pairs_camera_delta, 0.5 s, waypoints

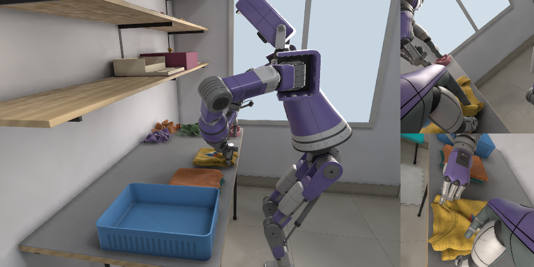R 168 13 1393, 13 91 40, -72 37 -59, 20, tips 15 23 125, 15 71 126, 6 43 74, -10 40 66. L 146 138 1277, 13 84 54, -35 54 -76, 8, tips 15 -30 124, 16 -63 125, 6 -43 73, -10 -40 66. Base. Camera 569, -3 -95 -32

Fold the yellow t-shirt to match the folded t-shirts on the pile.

R: grip=+1 thumb thumb_x=+0 thumb_y=+0 thumb_z=+0 index index_x=+0 index_y=+0 index_z=+0 middle middle_x=+0 middle_y=+0 middle_z=+0 ring ring_x=+0 ring_y=+1 ring_z=+0 | L: position x=-2 y=-11 z=-5 rotation rx=-2.7 ry=-2.5 rz=-0.1 grip=+10 thumb thumb_x=+0 thumb_y=+6 thumb_z=+0 index index_x=-1 index_y=-7 index_z=+0 middle middle_x=+0 middle_y=+0 middle_z=+1 ring ring_x=+0 ring_y=+0 ring_z=+0 | base forward=+0 left=+0 turn_left=+0.0
